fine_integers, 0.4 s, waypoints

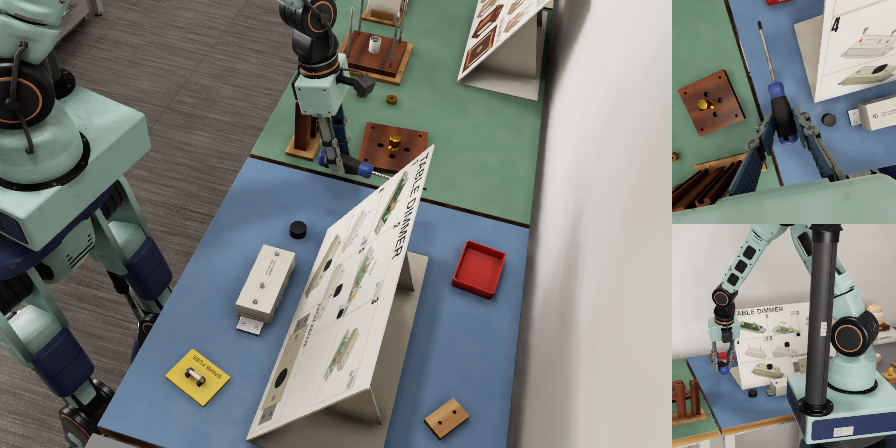R 386 327 974, 25 4 -97, 18 -98 0, 32. Base. Camera 710 -442 1750, -25 61 -76, 89 46 7
38557,32671,97363,-30837,-2729,-3985,3226,0,0,0

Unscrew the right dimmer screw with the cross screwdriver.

39076,32824,112043,-30004,-1002,-2887,55,-9,-13,0
